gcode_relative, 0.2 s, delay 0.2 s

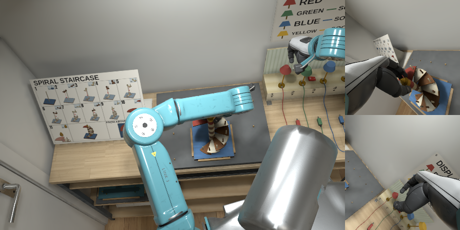R 500 -212 1142, 0 0 -100, 100 0 0, 16, tips 15 25 124, 15 69 125, 7 44 74. L 481 70 1009, 0 0 -100, -67 -74 0, 24, tips 14 -27 125, 24 -65 126, 7 -65 125. Base. Camera -28 191 1953, 51 0 -86, -24 -96 -14

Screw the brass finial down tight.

T1 G91 G1 X0.0 Y0.0 Z0.0 A0.0 B0.0 C0.0 S16.0
T2 G91 G1 X0.0 Y0.0 Z0.0 A0.0 B-0.1 C-1.8 S2.9
T2 M100 (thumb) 0.5 -4.6 0.0
T2 M100 (index) 0.0 4.2 0.0
T2 M100 (middle) 0.0 4.4 0.0
